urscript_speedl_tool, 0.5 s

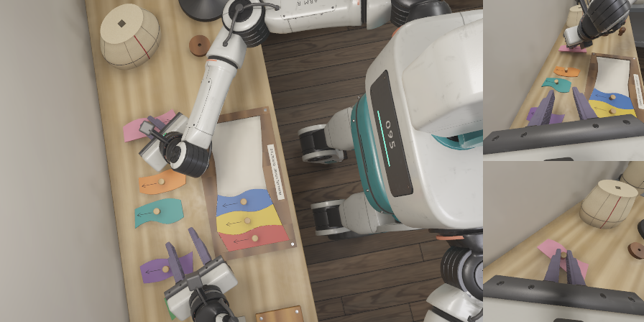R -236 998 244, -49 74 46, 68 0 73, 14. L -136 915 -37, -37 72 58, 84 -1 55, 46. Base. Camera 1039, -1 99 15, 100 1 0

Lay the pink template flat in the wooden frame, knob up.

speedl(in_tool([0.029, 0.018, -0.065, 0.37, 0.01, -0.39]), a=5) # right
rq_move(255) # right
speedl(in_tool([0.000, 0.000, 0.000, 0.00, 0.00, 0.00]), a=5) # left
rq_move(163) # left
set_base([0.000, 0.000, 0.000])
